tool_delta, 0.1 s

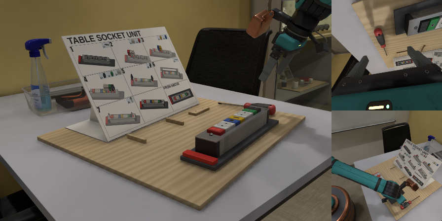R 307 188 918, -35 89 29, -64 0 -77, 110. Camera 335, -1 30 95, 100 3 0

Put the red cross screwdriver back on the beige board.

R496510469500500500500
